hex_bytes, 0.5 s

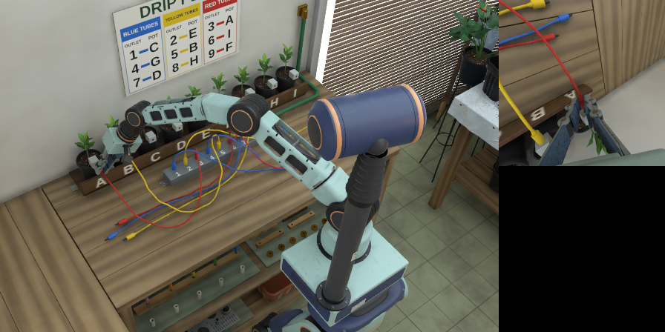R -417 1352 1224, -52 86 2, -73 -43 -52, 13. Base. Camera 1486, 3 73 68, 100 -4 0

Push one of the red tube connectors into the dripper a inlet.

706805852800800800FFF7FB7FF801
